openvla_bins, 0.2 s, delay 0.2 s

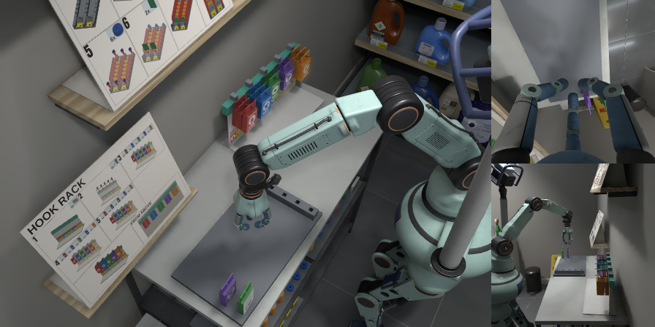R 16 159 1312, 1 61 79, 22 77 -60, 19, tips 0 -17 147, 15 9 146, -15 9 147. Base. Camera 2184, 0 -62 -79

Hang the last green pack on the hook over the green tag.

123 166 106 128 94 87 33 128 128 128 128 128 128 128 128 128 128 128 128
